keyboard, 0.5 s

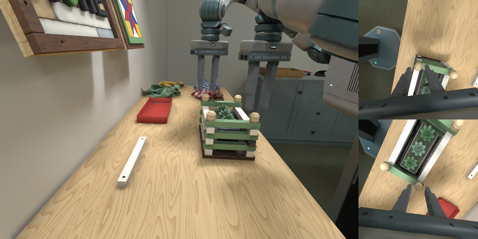R 108 154 761, 0 100 0, -94 0 -34, 40. L 222 154 545, 0 100 0, -94 0 -34, 40. Base. Camera 1127, 1 35 94, 100 -3 0

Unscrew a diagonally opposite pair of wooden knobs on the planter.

R> f27 w1 L> f27 s1
